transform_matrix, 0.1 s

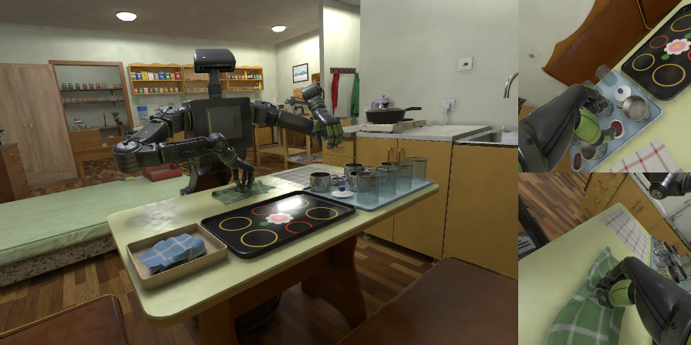R 298 -32 17, 1 0 -100, -20 98 -1, 0, tips 16 39 125, 23 51 126, 4 49 125, -12 47 122, -27 49 110. L 471 248 170, -1 0 -100, -100 8 1, 43, tips 14 -18 124, 21 -76 125, 4 -76 125, -12 -77 121, -28 -79 109. Base. Camera 1251 -476 328, -85 47 -23, 50 87 -7
right matrix: -0.979 -0.202 0.014 0.298 -0.202 0.979 -0.005 -0.032 -0.012 -0.008 -1.000 0.017; gripper: 0.000; thumb: 0.016 0.039 0.125; index: 0.023 0.051 0.126; middle: 0.004 0.049 0.125; ring: -0.012 0.047 0.122; little: -0.027 0.049 0.110
left matrix: -0.079 -0.997 -0.006 0.471 -0.997 0.079 -0.002 0.248 0.002 0.006 -1.000 0.170; gripper: 0.043; thumb: 0.014 -0.018 0.124; index: 0.021 -0.076 0.125; middle: 0.004 -0.076 0.125; ring: -0.012 -0.077 0.121; little: -0.028 -0.079 0.109
base: 0.000 0.000 0.000

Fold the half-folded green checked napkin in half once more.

right matrix: -0.979 -0.202 0.013 0.298 -0.202 0.979 -0.005 -0.032 -0.012 -0.008 -1.000 0.016; thumb: 0.015 0.038 0.124; index: 0.021 0.057 0.126; middle: 0.004 0.057 0.125; ring: -0.012 0.054 0.121; little: -0.028 0.059 0.110
left thumb: 0.015 -0.018 0.124
